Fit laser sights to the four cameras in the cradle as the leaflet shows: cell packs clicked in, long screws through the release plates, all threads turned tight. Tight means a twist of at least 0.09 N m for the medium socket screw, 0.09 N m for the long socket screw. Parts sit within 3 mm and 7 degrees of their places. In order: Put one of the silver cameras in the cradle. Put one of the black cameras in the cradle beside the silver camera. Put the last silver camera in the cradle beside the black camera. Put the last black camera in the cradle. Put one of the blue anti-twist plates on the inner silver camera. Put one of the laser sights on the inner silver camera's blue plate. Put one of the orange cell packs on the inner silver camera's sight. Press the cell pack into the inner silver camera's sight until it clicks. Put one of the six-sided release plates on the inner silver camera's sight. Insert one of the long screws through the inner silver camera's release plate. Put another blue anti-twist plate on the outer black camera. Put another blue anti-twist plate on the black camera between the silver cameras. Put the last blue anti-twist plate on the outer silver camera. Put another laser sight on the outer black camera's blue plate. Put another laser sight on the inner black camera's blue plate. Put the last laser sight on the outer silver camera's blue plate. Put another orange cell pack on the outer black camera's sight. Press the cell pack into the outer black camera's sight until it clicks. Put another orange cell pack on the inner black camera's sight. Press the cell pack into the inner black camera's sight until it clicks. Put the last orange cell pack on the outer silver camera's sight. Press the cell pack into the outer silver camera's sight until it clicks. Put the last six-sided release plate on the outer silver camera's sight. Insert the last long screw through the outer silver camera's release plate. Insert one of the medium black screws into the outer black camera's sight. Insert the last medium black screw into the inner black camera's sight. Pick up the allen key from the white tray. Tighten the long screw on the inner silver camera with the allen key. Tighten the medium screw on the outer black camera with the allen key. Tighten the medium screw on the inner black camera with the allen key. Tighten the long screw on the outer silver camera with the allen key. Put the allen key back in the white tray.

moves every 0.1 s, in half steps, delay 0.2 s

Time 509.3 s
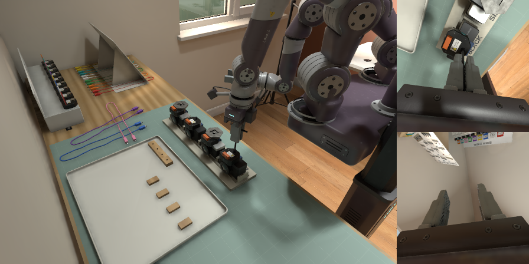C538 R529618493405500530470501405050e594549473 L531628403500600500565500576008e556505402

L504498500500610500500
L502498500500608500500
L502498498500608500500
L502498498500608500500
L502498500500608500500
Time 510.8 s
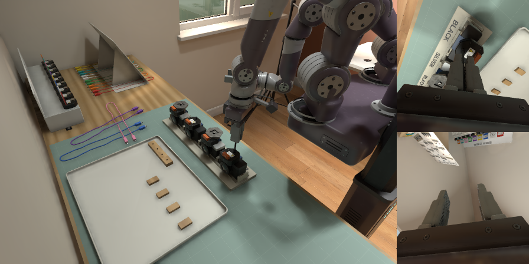C538 R529618493405500530470501405050e594549474 L531628403501600500437500422008e555505402

L502498498500610500500
L502498500500608500500
L502498500500608502500
L502498500500608502500
L504498500500608500500
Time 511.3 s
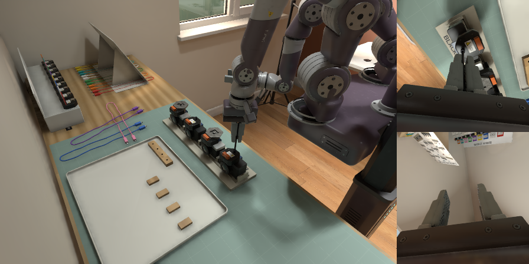C538 R529618493405500530470501405050e594549474 L531628403500600500401500515008e555505402

L504498500500606500500
L502498500500586500500
L502496500500566500500
L502490500500536502500
L502484498500502502500
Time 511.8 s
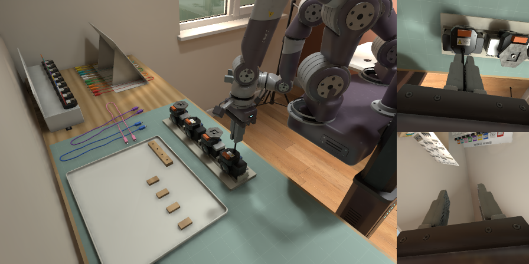C538 R529618493405500530470501405050e594549474 L531628403500600500458500591008e555505402

L504486498500452500500
L504494500500408500500
L502498500500388500500
L502500500500386500500
L502498500500386500500
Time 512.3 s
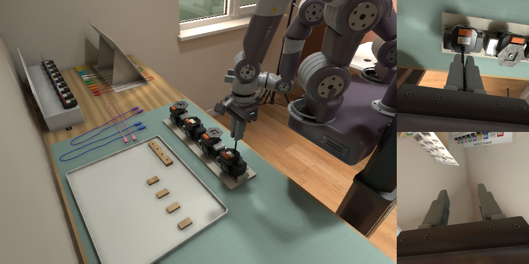C538 R529618493405500530470500405050e594549474 L531626403499600500440500580008e557504402

L504498500502388500500
L504498498502386500500
L502498498500386500500
L502498500500386500500
L502498500500386500500
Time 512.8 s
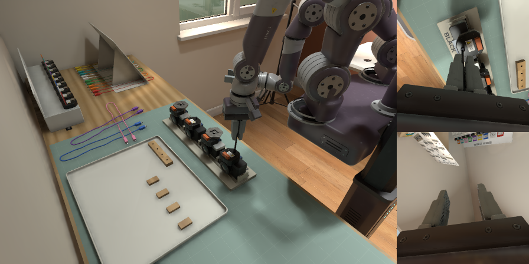C538 R529618493405500530470500405050e594549474 L531626403500600500402500482008e557504402

L502498500500386500500
L504498500500386500500
L504498500502386500500
L502498500502384500500
L502498500500384500500
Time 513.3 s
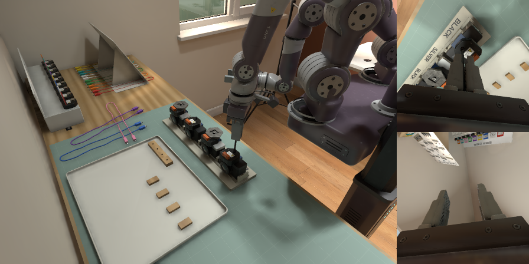C538 R529618493405500530470501405050e594549474 L531626403500600499470499405008e557504402

L502498500500384500500
L502498500500386500500
L502498500500386500500
L502498500500386502500
L502498498500384502500
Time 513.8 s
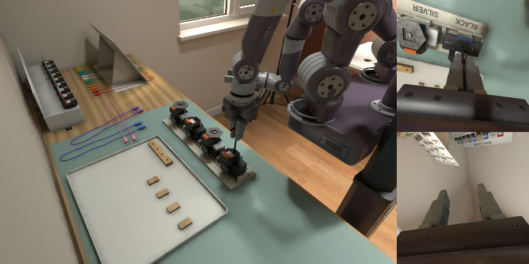C538 R529618493405500530470501405050e594549474 L531626403501600500572499431008e557504402

L504498500502384500500
L504498500502386500500
L502498500500388500500
L502498500500392500500
L502498500500434500500
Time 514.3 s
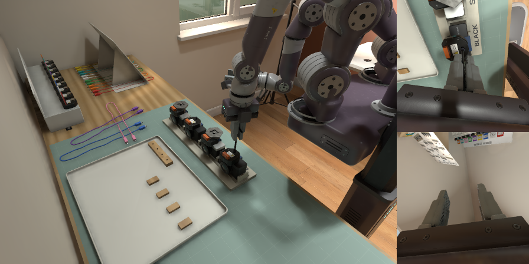C538 R529618493405500530470501405050e594549474 L531626403500600501594499533008e557504401

hold
hold
hold
L502502500498500502500
L502506500
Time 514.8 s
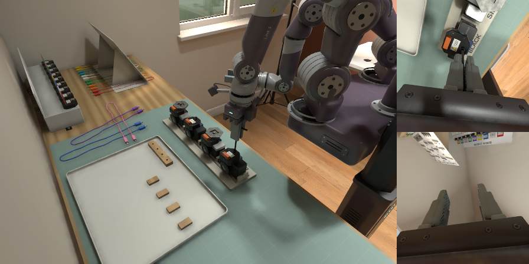C538 R529618493405500530470501405050e594549474 L531626403500600501566499575008e557504401

L502508500
L502510500
hold
hold
hold
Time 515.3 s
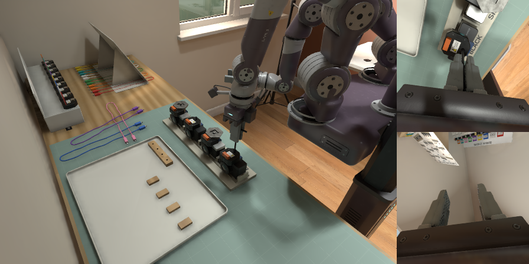C538 R529618493405500530470500405050e594549474 L530628403500600500566500575008e555505402

L504498498500526500500
L504498498500556500500
L502498498500584500500
L502498498500604500500
L502498500500612500500
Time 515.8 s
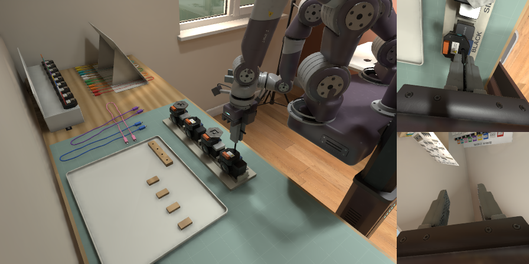C538 R529618493405500530470501405050e594549474 L531628403499600500585500553008e555505402

L504498500498612500500
L504498498500614500500
L502498498500612500500
L502498500500612500500
L502498500500614500500
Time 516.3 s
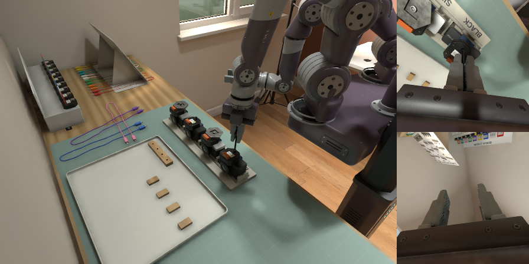C538 R529618493405500530470500405050e594549474 L531628403500600501587500450008e555505402

L502498500500614500500
L502498500500612500500
L502498500500614502500
L502498498500614502500
L502498498500614500500
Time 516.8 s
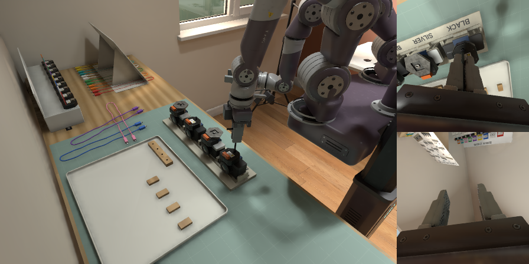C538 R529618493405500530470501405050e594549474 L531628403501600501497501400008e555505402

L504498500500614500500
L504498500500614500500
L504498498500614500500
L502498498500614500500
L502498500500614502500
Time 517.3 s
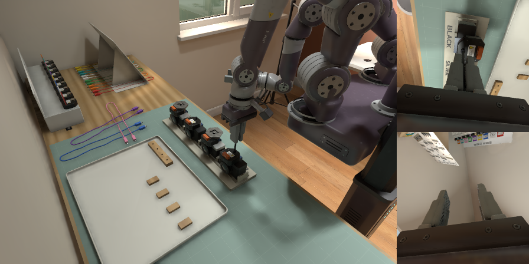C538 R529618493405500530470501405050e594549474 L531628403501600501410501457008e555506402

L502498500500614502500
L504498500500614500500
L504498500500612500500
L502498498500610502500
L502498498500590502500
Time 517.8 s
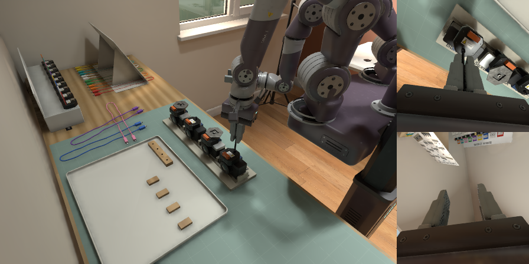C538 R529618493405500530470501405050e594549474 L531628403501600500421501561008e555506402

L502496500500570500500
L502490500500538500500
L502484500500504500500
L504488498500452500500
L502494498500406500500
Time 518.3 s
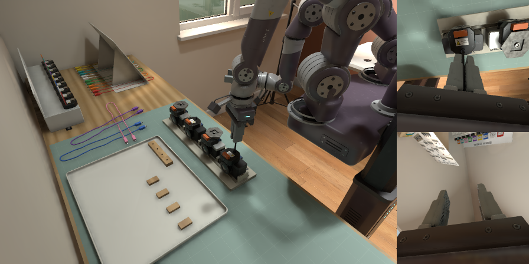C538 R529618493405500530470501405050e594549474 L531627403500600500472500596008e556505402

L502498500500388500500
L502498500500386500500
L502498500500388500500
L502498500500388500500
L504498500500386500500
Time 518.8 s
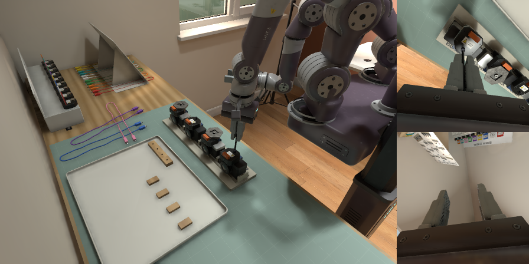C538 R529618493405500530470501405050e594549473 L531626403501600500407501536008e557504402

L502498500500384500500
L502498500500384500500
L502498500500386500500
L502498500500386500500
L504498500500388500500
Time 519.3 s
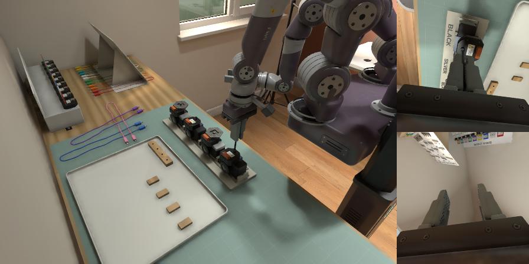C538 R529618493405500530470501405050e594549474 L531626403501600500426501433008e557504402

L504498500502386500500
L502498500502386500500
L502498500500386500500
L502498500500388500500
L502498500500388500500
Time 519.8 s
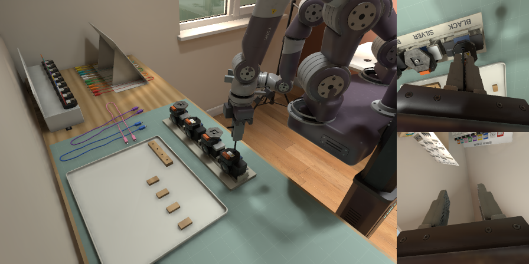C538 R529618493405500530470501405050e594549474 L531626403500600501526501403008e557504401

L502498498500386500500
L504500498500384500500
L504500500500384500500
L502498500500384502500
L502496500500386502500
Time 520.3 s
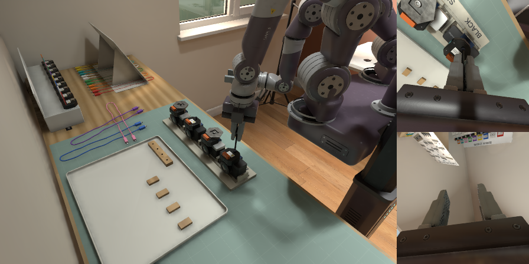C538 R529618493405500530470501405050e594549474 L531626403500600500598500479008e556504401

L502498500500386500500
L502498500500394500500
L502498498500434500500
L502498498500478500500
hold
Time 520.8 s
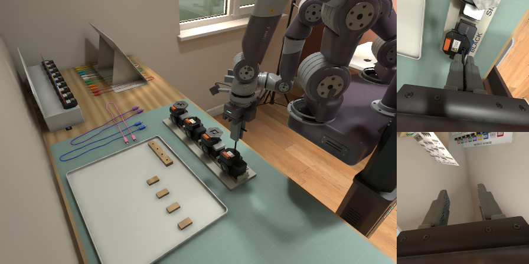C538 R529618493405500530470501405050e594549474 L531626403500600500569501573008e556504402

hold
L504502502
L504504502
L502508500
L502510500
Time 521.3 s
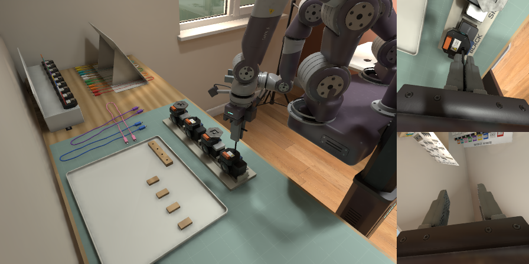C538 R529618493405500530470501405050e594549474 L531627403500600499566500575008e556504402

hold
L502500500
L502500500502500500500
hold
hold
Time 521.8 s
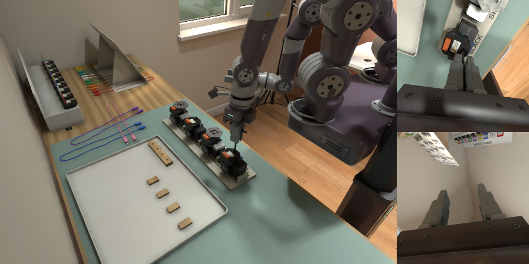C538 R529618493405500530470500405050e594549474 L531628403500600500566500575008e554505402

L502498500500526502500
L502498500500558502500
L504498500500584500500
L504498500500602500500
L504498498500610500500
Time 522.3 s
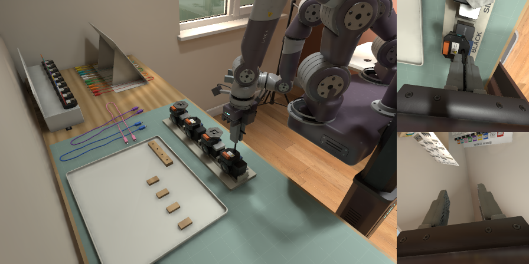C538 R529618493405500530470501405050e594549473 L531628403499600500585500552008e554505402

L502498498500614500500
L502498500500614500500
L504498500500614500500
L504498500500612500500
L502498500500612500500
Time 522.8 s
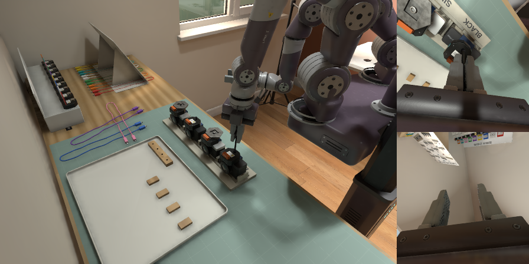C538 R529618493405500530470501405050e594549474 L531628403500600501587500450008e554505402

L502498500500612500500
L502498498500612502500
L502498498500614502500
L502498500498614500500
L502498500498614500500
